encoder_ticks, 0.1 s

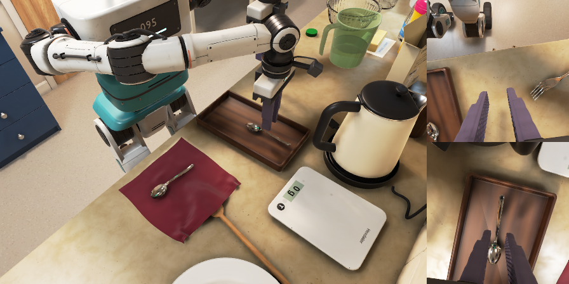R joints 105 -15 -99 50 -71 90 49, 485 118 66, 0 0 -100, 26 -97 0, 24. L joints 145 66 -121 129 118 -93 65, 314 274 122, 0 0 -100, -13 99 0, 30. Torso joints 334. Base. Camera 836 -350 672, -51 39 -77, 66 75 -5
3243,1880,927,2620,1239,3072,2603,24,3698,2797,667,3515,3395,988,2793,30,334,0,0,2048

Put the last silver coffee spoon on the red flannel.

3229,1884,918,2631,1231,3057,2608,24,3698,2798,667,3515,3395,988,2792,30,334,0,0,2048
